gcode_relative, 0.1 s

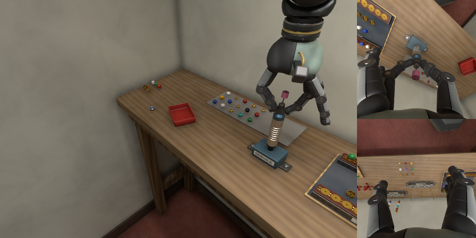R 477 -467 256, 0 0 -100, 0 100 0, 126, tips 0 -75 145, 23 74 147, 0 74 147, -23 74 147. L 630 32 158, 0 0 -100, -44 90 0, 12, tips 0 16 144, 23 -81 144, 0 -14 147, -23 -81 144. Base. Camera 220 -122 442, 50 61 -61, 74 -67 -7

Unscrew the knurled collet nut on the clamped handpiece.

T2 G91 G1 X-0.4 Y0.0 Z0.3 A0.1 B0.0 C12.1 S0.0
